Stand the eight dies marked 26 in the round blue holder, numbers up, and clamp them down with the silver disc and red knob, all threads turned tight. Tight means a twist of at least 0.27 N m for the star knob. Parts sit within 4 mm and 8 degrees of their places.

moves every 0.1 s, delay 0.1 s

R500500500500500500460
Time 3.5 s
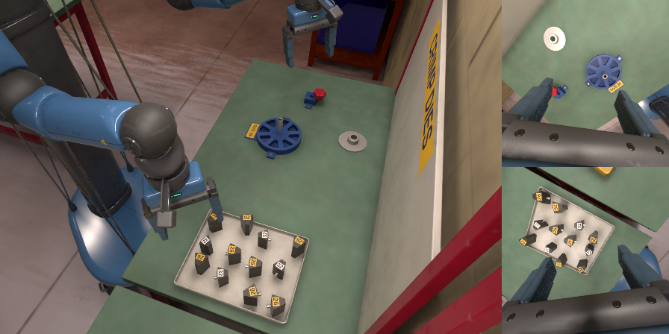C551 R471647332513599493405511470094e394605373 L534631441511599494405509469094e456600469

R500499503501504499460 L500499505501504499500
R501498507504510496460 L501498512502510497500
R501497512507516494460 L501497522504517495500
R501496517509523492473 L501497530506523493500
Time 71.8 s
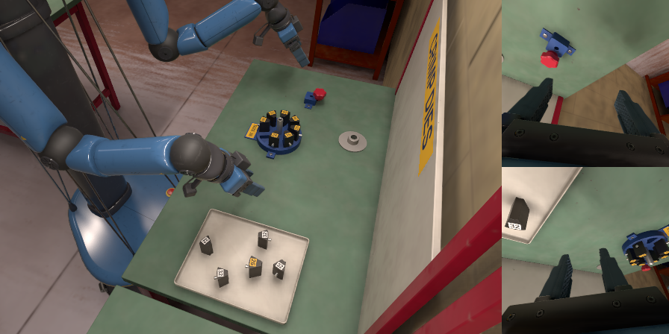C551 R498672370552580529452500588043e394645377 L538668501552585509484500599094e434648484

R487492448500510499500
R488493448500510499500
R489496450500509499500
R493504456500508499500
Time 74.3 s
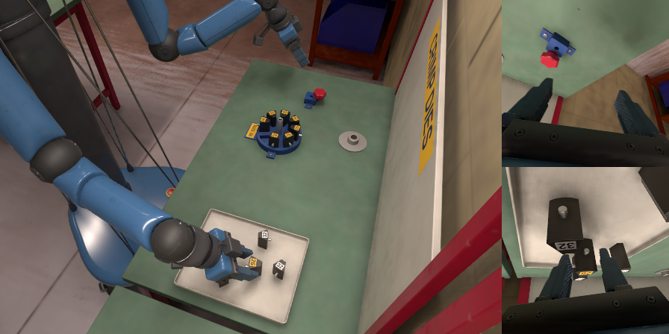C551 R498692333560579515476500597043e396643369 L538668501552585509484500599094e434648484

R500500500500500500460
R500500500500500500460
hold
hold
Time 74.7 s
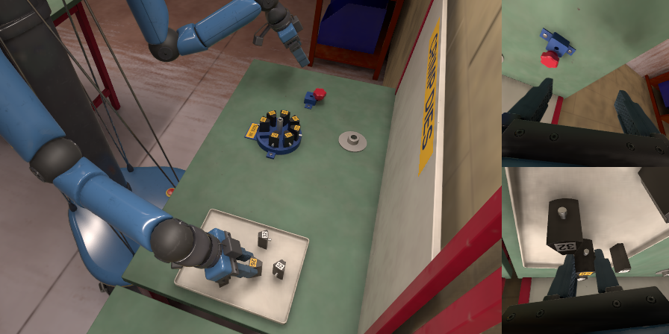C551 R498692333560579514477500597029e396643369 L538668501552585509484500599094e434648484

R500498500
R500489501
R500477502
R501468508500498499500
R501465517500496500500
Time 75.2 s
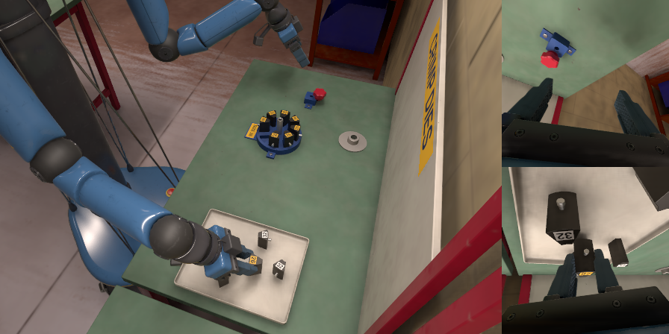C551 R498686333560579514477500597029e396643369 L538668501552585509484500599094e434648484

R502469530499494501500
R504475541499492501500
R505482550500491500500
R505487553500491500500
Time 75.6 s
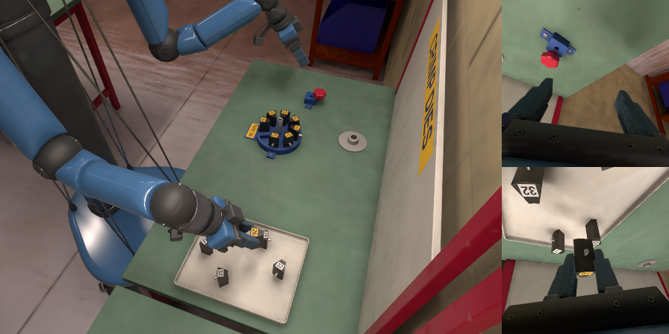C551 R499674348557580519467501594029e396644373 L538668501552585509484500599094e434648484

R504493554500491500500
R504496554500491500500
R504497554501491500500
R504497555501491500500
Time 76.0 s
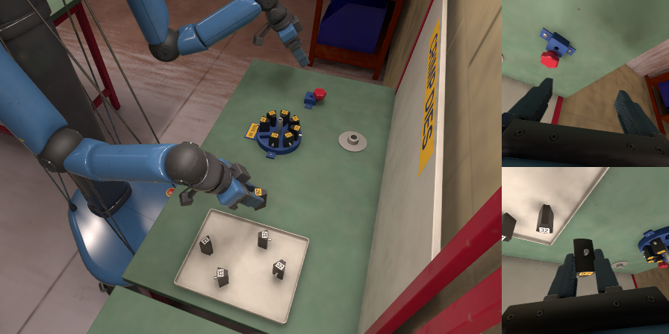C551 R501672372553581526455501589029e396645379 L538668501552585509483500599094e434648484

R504498555500491500500
R504498554500491499500
R504498554501491499500
R504498554501491499500
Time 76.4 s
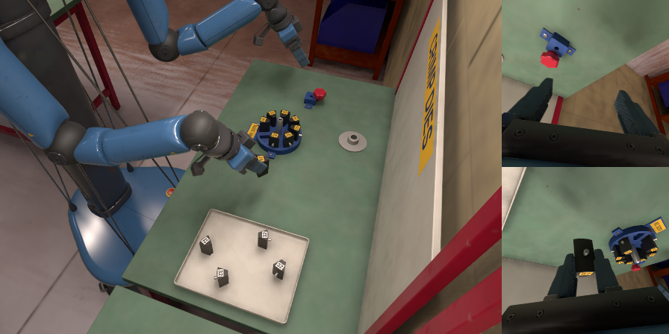C551 R503672399548581534442500581029e397645384 L538668501552585509483500599094e434648484

R505500554501491499500
R505503553501491499500
R504508551501491499500
R503513548501492499500
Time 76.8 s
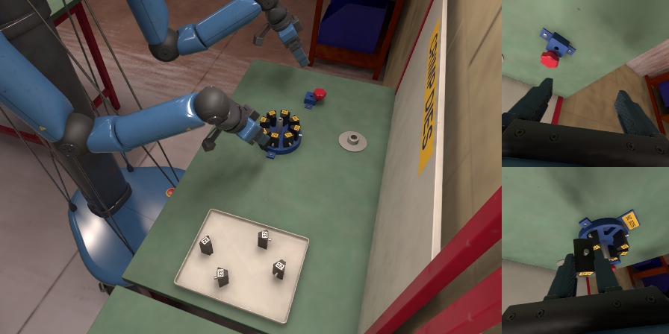C551 R505674422544580541431500573029e401643390 L538668501552585509483500599094e434648484

R502519538501493499500
R502522526501495499500
R501521513501497499500
R500517504
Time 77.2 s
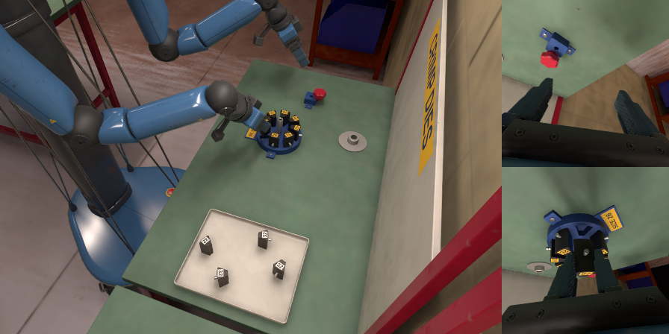C551 R506682435541579545426500567029e403642393 L538668501552585509484500599094e434648484

R500509499
hold
hold
hold
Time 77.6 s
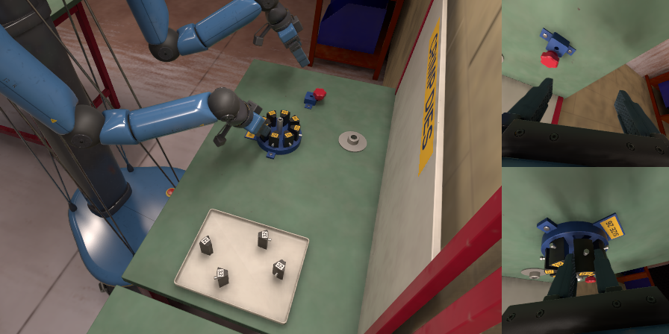C551 R506686435541579545426500567029e403642393 L538668501552585509484500599094e434648484

R499499500
hold
R500501500
R501503500
R501504500
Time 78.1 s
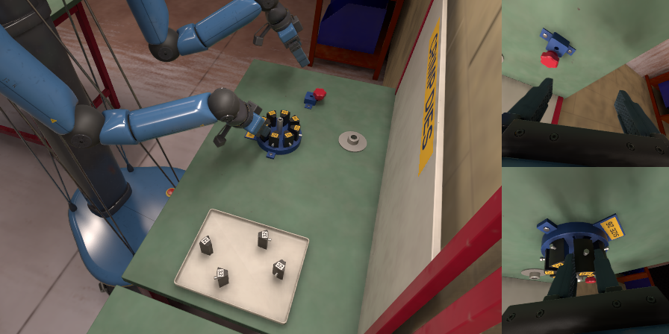C551 R506687435541579545425500567029e403642393 L538668501552585509484500599094e434648484

R500505500
R499504500
R499504500
R499504500
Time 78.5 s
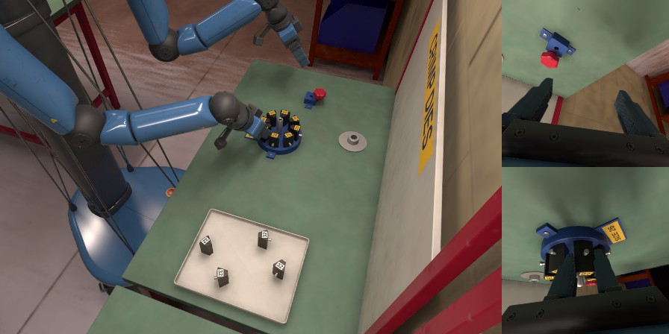C551 R506689435541579545426500567029e403642393 L538668501552585509484500599094e434648484

R499504500
R500504500500500500510
R500502500500500500505
hold
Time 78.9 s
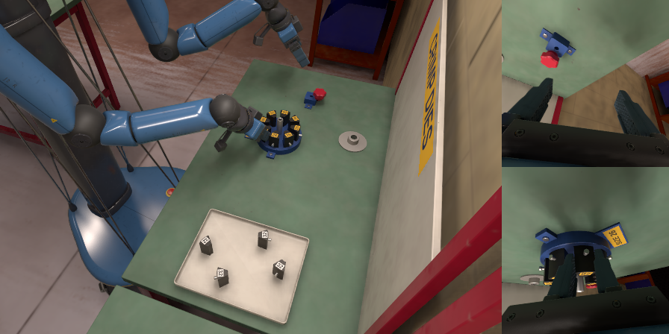C551 R506691435541579545426500567029e404642393 L538668501552585509484500599094e434648484

hold
hold
hold
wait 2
R497490497 L504502492500503501460
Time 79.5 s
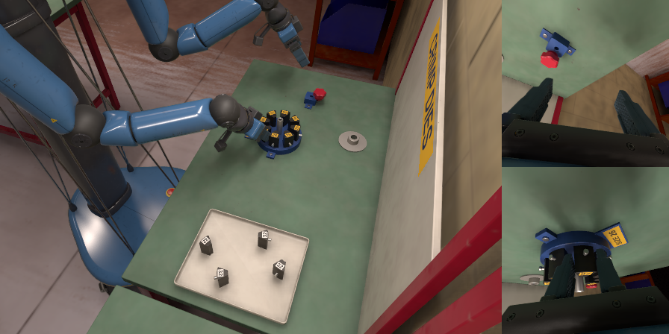C551 R506691435541579545426500567034e403642393 L538668501552585509484500599094e434648484

R495480494 L510505483500507501500
R493478490500502500500 L515509473499512501500
R490481485500505502500 L519512466499515502500
R485484476499510504500 L522513461499517501500
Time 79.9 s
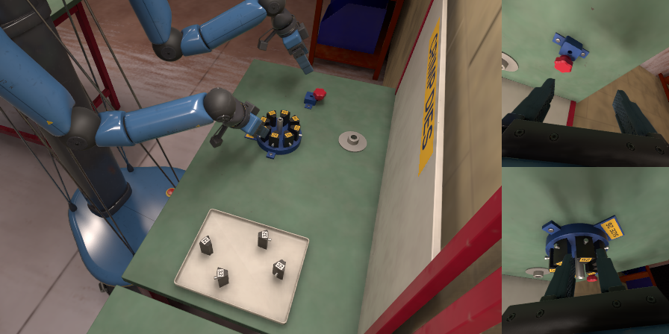C551 R503683431542580544428499569034e400644391 L544672491551586500500500600074e439647484

R482487467498514505500 L522513460499518500500
R479489462498516505500 L522513460499517500500
R478490461498517505500 L522512461499517499500
R478491460498518505500 L522513461498518499500
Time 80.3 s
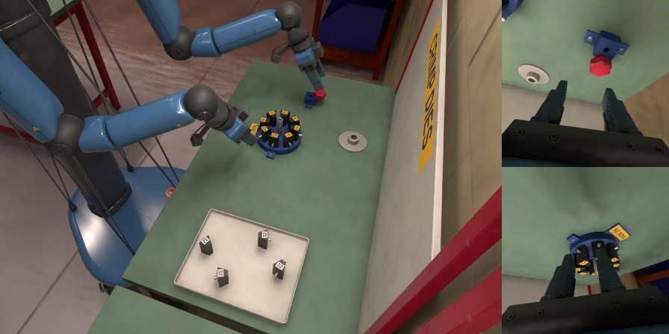C551 R494677415545584531446497584034e390646388 L554678473549586486526501597054e448645482

R478492460498518504500 L522513461498518498500
R478492460498518503500 L522513461498517497500
R478492460498518502500 L522514461498517497500
R478492459498518502500 L522514461498517496500
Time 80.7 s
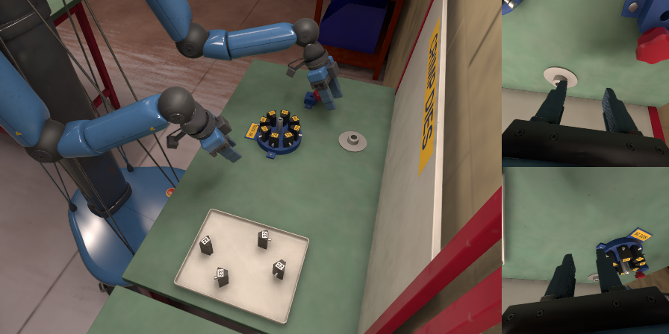C551 R484673397547586517471497596034e381648386 L564684456546584471551503586054e458640479

R478492459498518501500 L521513462498516495500
R478492459499518500500 L519513467498514495500
R478492459499518500500 L516512473498512496500
R478493460499518499500 L511510481499509497500
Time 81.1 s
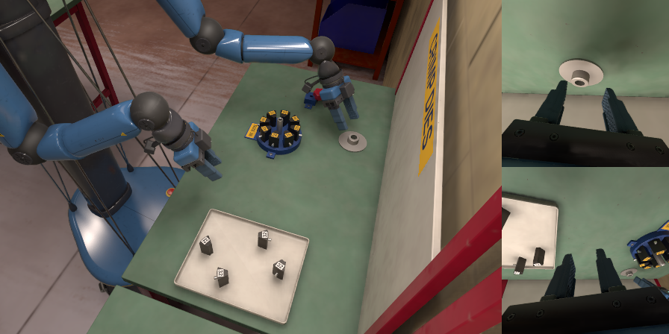C551 R475670379549587502498499600034e372649386 L573690441543580459568501573054e469634476

R479494461498518498500 L507508488499505498500
R481495464498516498500 L504504494499502499500
R484496468499514498500
R489499476499510498500
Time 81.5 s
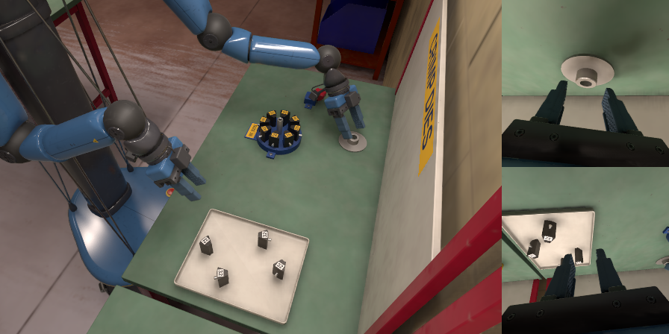C551 R466667363551585489522500598034e365649387 L575692437543579456572500570054e472632474

R493502484499506499500
R497502492
R499501498500501500500
hold
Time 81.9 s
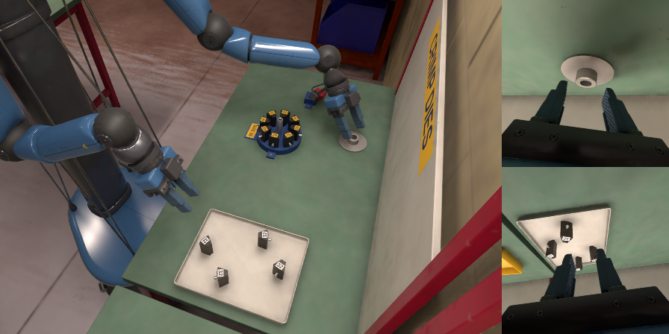C551 R464668359551585485528500596034e363649388 L575692438543579456572500570054e472632475

hold
L501507498
L502513496
L503513495
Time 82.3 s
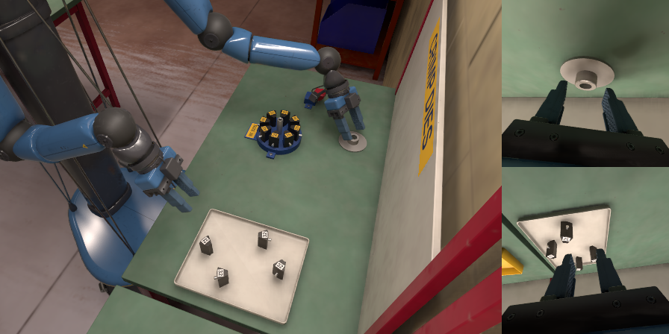C551 R464668359551585485528500596034e363649388 L575695437543579456572500570054e473631474

L503511497
L501506499
L500501500
hold
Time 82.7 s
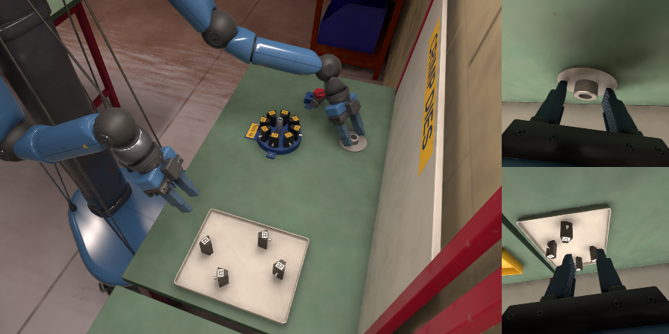C551 R465668359551585485528500596034e363649388 L576698436543579456572500570054e475630473

L500500500501500500460
L500500500501500500460
L500500500500500500460
L499500500500500500460
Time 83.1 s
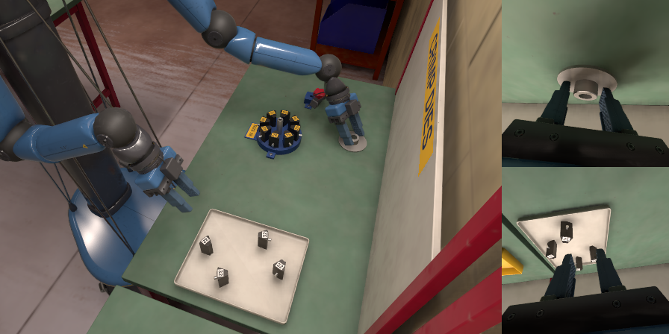C551 R464668359551585485528500596034e363649388 L576699436543579456572500570033e475630473

L500499500500500500467
hold
L499498500
L495489500
L489479501500498500500
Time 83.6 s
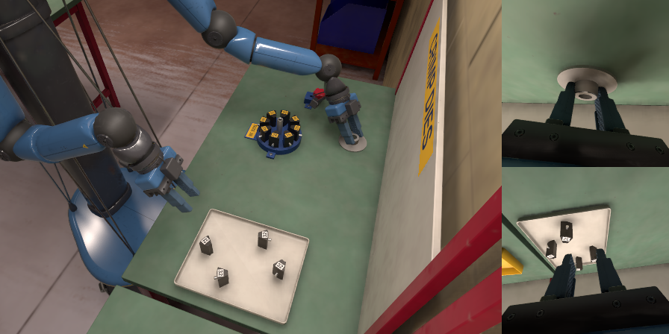C551 R465668359551585485528500596034e363649388 L575697436543579456572500570032e473631473

L477474502500494500500
L465474503500492500500
L457474503500491500500
L453475504500490500500
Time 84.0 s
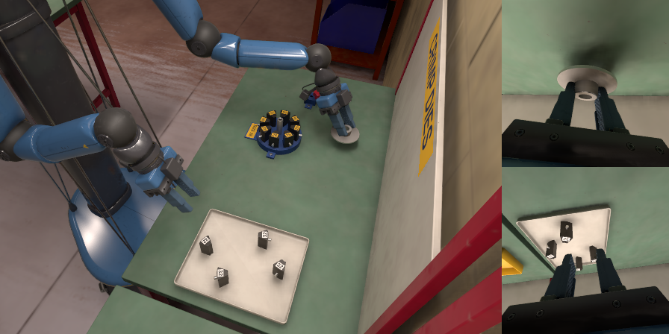C551 R465668359551585485528500596034e363649388 L564687437546579461565500576032e455641475

L450477504500489500500
L449479504500489501500
L448481504500489500500
L448483505499489499500
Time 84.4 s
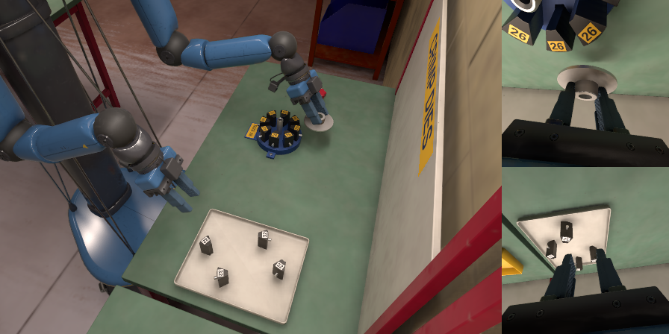C551 R464668359551585485528500596034e363649388 L542677439552580469551500586032e434648478

L452489504499491500500
L459496503500492500500
L472505502500495500500
L484512501500498500500
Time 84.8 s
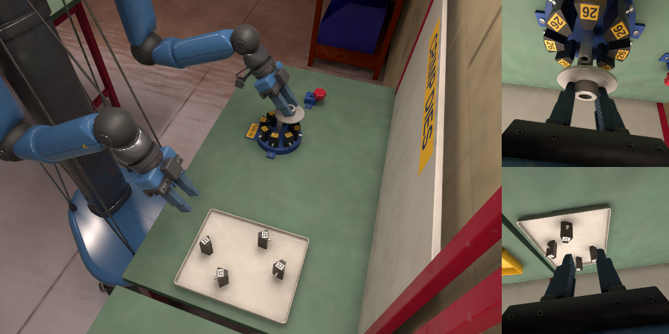C551 R464668359551585485528500596034e363649388 L523673440557579476539500592032e417649483

L493510500500499500500
L498504500
hold
L500500500
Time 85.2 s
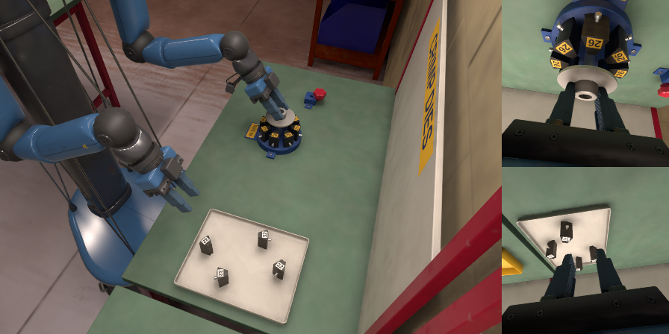C551 R465668359551585485528500596034e363649388 L520677441557579477538500593032e415649484

hold
L500501500
L500503500
L500505500
L500505500
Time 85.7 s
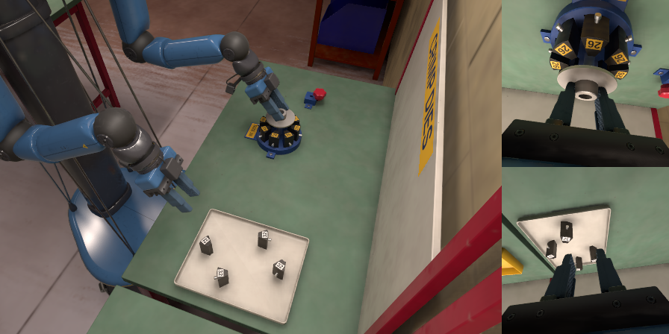C551 R464668359551585485528500596034e363649388 L520678441557579477538500593032e415649484

L500505500
L500505500
L500505500
L500505500
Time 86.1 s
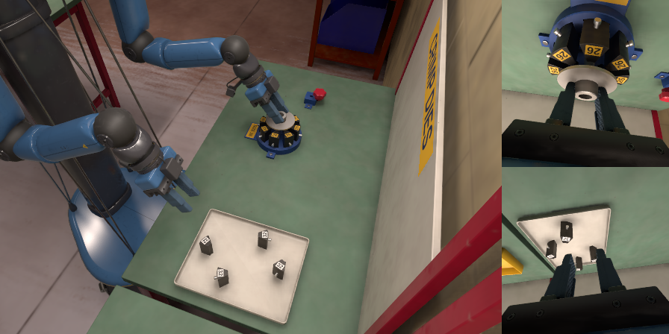C551 R464668359551585485528500596034e363649388 L520680441557579477538500593032e414649484

L499505500
L499505500
L500504500
L500502500500500500521
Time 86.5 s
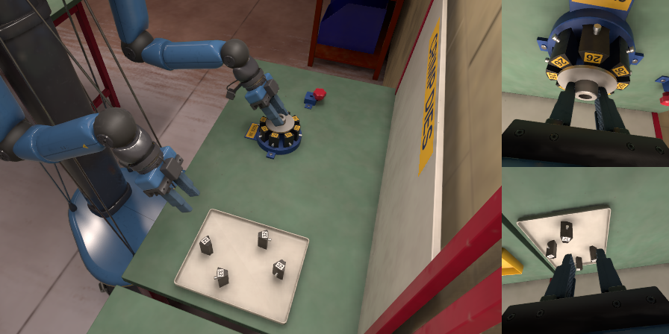C551 R464668359551585485528500596034e363649388 L520683440557579477538500593032e414649484

hold
hold
hold
hold
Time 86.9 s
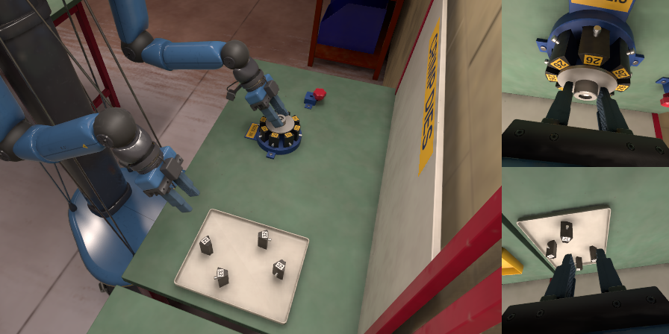C551 R464668359551585485528500596034e363649388 L520683440557579477538500593053e414649484

L500500500
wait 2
R500498500 L500498500
R500491500e500491500 L500492500e500491500
R500483500e499482500 L500483500e500482500
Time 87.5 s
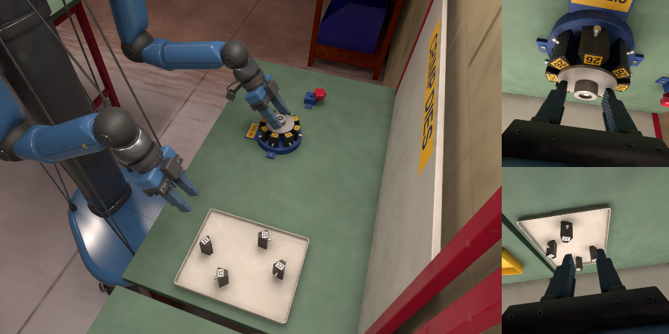C551 R465665359551585485528500596034e363647388 L520680440557579477538500593053e414647484

R500477500e500478500 L500476500e500478500
R499474500e502479500 L500473500e500479500
R500475500e501480500 L500475500e500479500
R500479500e500479500 L500479500e500479500
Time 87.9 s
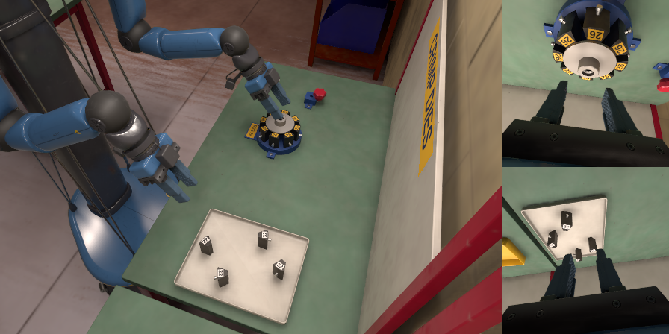C551 R464655359551585485528500596034e364638388 L520669440557579477538500593053e414638484

R500482500e498479500 L500483500e499479500
R500489500e497482501 L500489500e499482501
R500496500
hold
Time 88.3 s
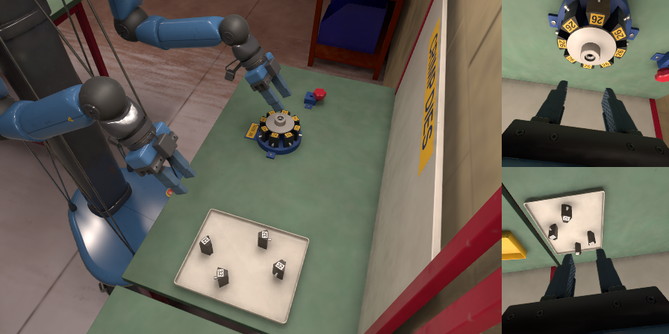C551 R464651359551585485528500596034e363631388 L520666440557579477538500593053e414631484

hold
hold
hold
L506502508500499504505
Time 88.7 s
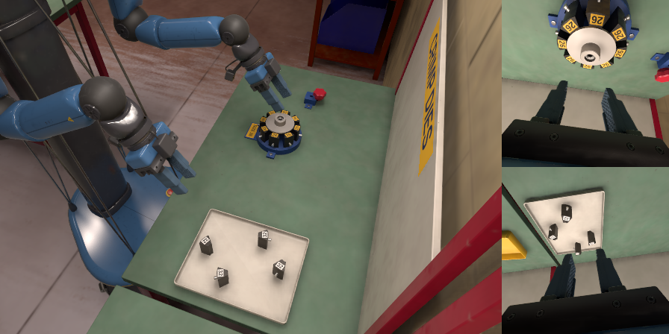C551 R465651359551585485528500596034e363631388 L520666440557579477538500593053e414631484

L513506516501497508500
L520511524502496512500
L526515531503495515500
L529516534503493517500
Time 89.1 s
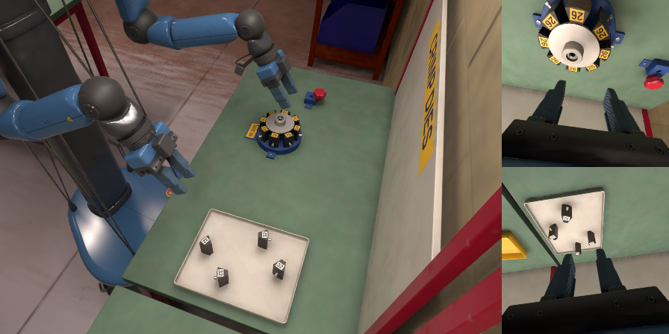C551 R464651359551585485528500596034e363631388 L528670451544588482532503595058e426631480

L528515535504493517500
L528515535505493517500
L528515535505492517500
L528515535505492517500
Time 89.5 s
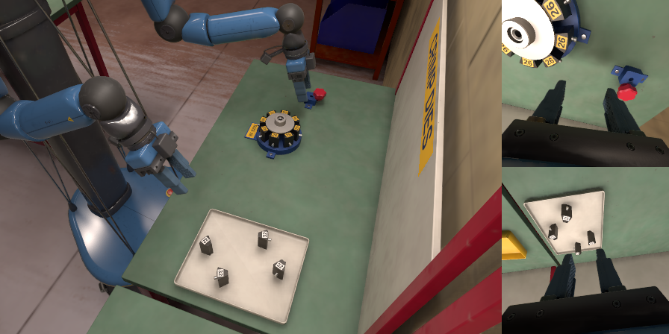C551 R464651359551585485528500596034e363631388 L541678466521597491520505598058e449626479

L527515534506493516500
L524515531506494515500
L520514526505494513500
L514512519504495509500
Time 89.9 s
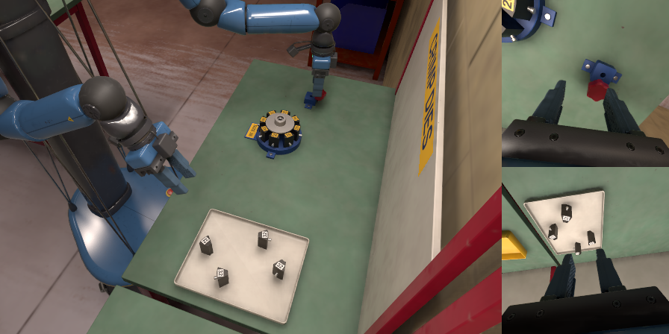C551 R465651359551585485528500596034e363631388 L552684479498600499510501599058e474614481

L508510512503497505500
L503506505
L500502501
hold
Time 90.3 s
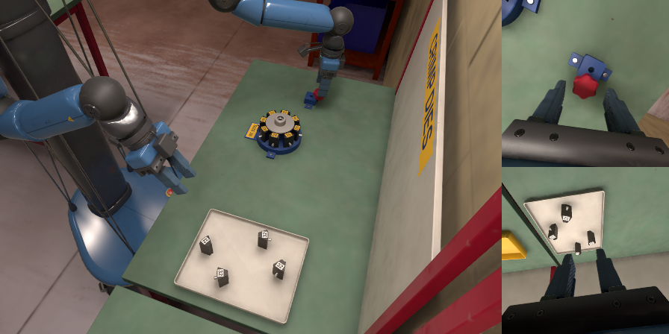C551 R465651359551585485528500596034e363631388 L554687483494600502507499600058e480608482

hold
L500504500
L500509499500499501500
L500512499500498501500
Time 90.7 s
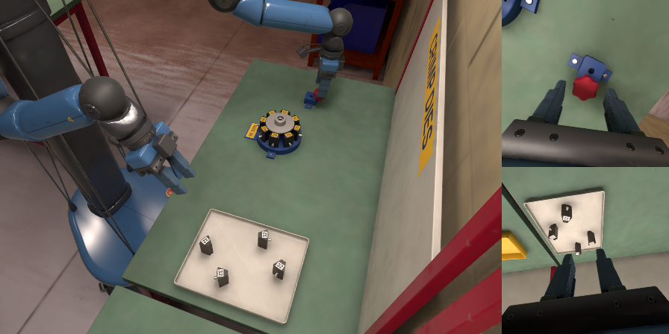C551 R464651359551585485528500596034e363631388 L554689483493600502507499600058e481607482

L499513500
L499510500
L499507500500500500460
L500504500500500500460
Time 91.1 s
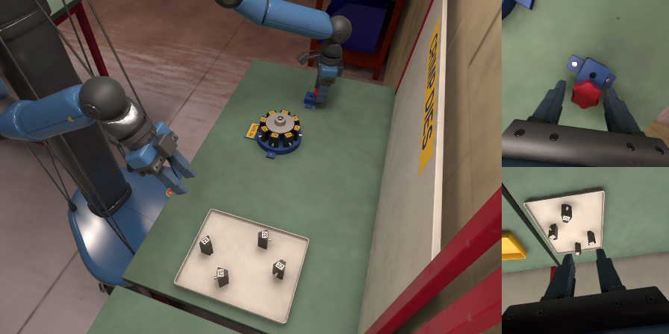C551 R465651359551585485528500596034e363631388 L554694483493600502506499600058e484605482

L500501500500500500460
hold
L500499500500500500460
L500499500500500500460
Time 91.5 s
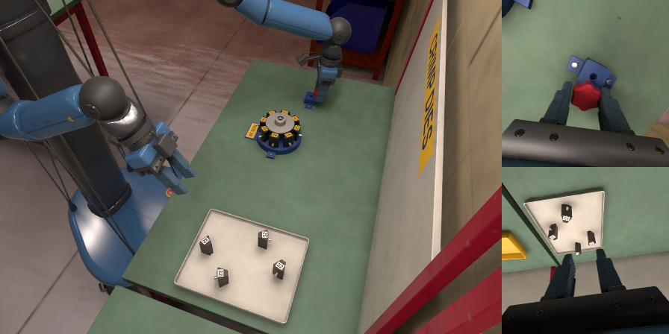C551 R465651359551585485528500596034e363631388 L554694483493600502506499600038e484605482

L500498500
L501489500
L501479499500499500500
L497476495501493499500
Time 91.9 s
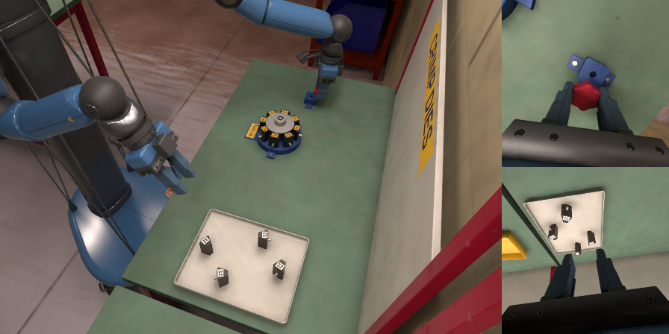C551 R465651359551585485528500596034e363631388 L554690482493600502505499600038e482607482

L492478490501487499500
L486480483501479499500
L481482478501472499500
L478484476501468499500
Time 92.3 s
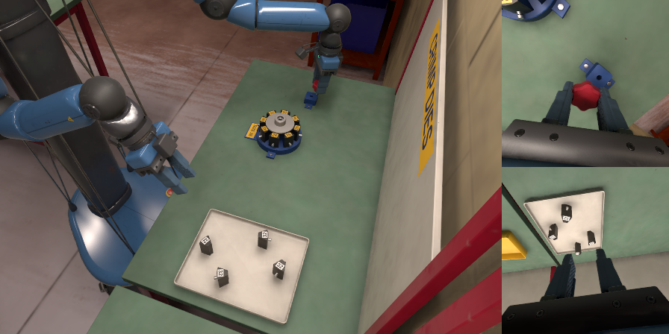C551 R465651359551585485528500596034e363631388 L549681475494600502475497597038e472615479

L478485475501468499500
L477487474501468499500
L477488475501468499500
L478488475501468499500
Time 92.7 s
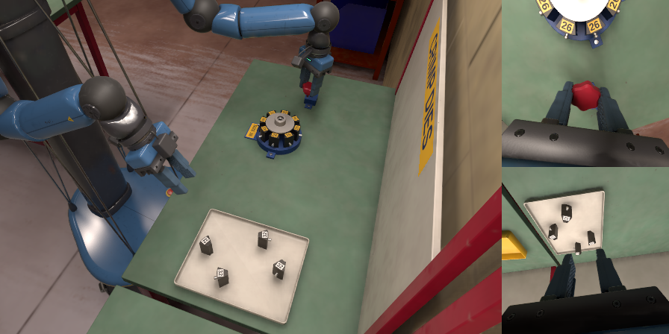C551 R464651359551585485528500596034e363631388 L539675464496600501432496573038e462621475

L478488474501468498500
L477489474500468498500
L476491474500468499500
L476493474500468499500
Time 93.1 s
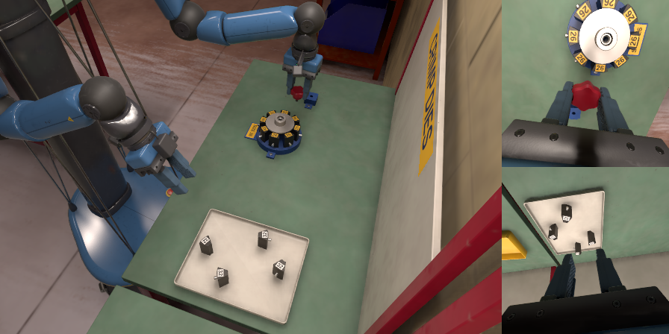C551 R464651359551585485528500596034e363631388 L529670453498600501406498533038e454624473

L478494474500469499500
L481499478499473499500
L484503482499478499500
L489509488500486500500
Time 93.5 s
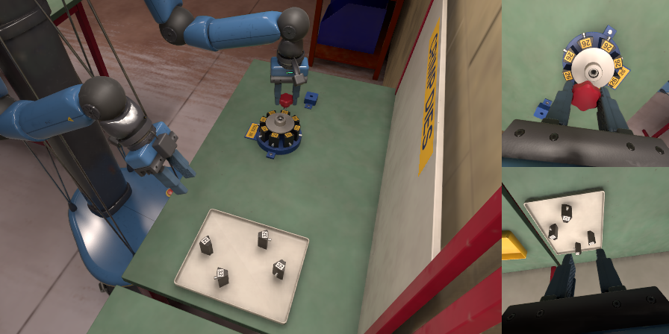C551 R464651359551585485528500596034e363631388 L520669443500600500400500493038e447626471

L494512494500493500500
L497508497
L499502499
hold
